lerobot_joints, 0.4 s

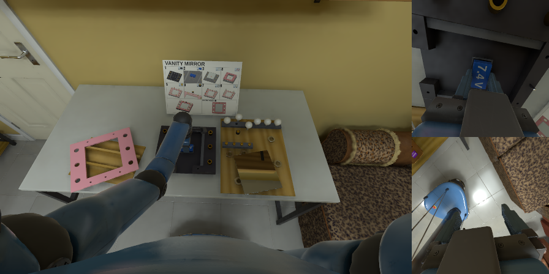R joints 99 -8 117 0 -109 -76, 31 -511 117, 0 0 -100, -40 -92 0, 94. L joints -11 27 56 -1 -83 101, 583 124 35, 1 1 -100, 100 0 1, 37. Torso joints 772. Base. Camera 99 3 884, 54 3 -84, 5 -100 0
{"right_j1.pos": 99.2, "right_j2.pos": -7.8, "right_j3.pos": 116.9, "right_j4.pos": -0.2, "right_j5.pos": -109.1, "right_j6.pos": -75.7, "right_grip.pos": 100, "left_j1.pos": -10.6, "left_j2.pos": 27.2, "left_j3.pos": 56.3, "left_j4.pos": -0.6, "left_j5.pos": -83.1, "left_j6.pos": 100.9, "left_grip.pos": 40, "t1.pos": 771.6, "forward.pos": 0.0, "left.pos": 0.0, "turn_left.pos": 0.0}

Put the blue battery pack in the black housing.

{"right_j1.pos": 99.3, "right_j2.pos": -7.7, "right_j3.pos": 116.8, "right_j4.pos": -0.1, "right_j5.pos": -109.2, "right_j6.pos": -75.8, "right_grip.pos": 100, "left_j1.pos": -11.1, "left_j2.pos": 26.9, "left_j3.pos": 56.8, "left_j4.pos": -1.1, "left_j5.pos": -83.9, "left_j6.pos": 102.0, "left_grip.pos": 30, "t1.pos": 771.4, "forward.pos": 0.0, "left.pos": 0.1, "turn_left.pos": 0.0}
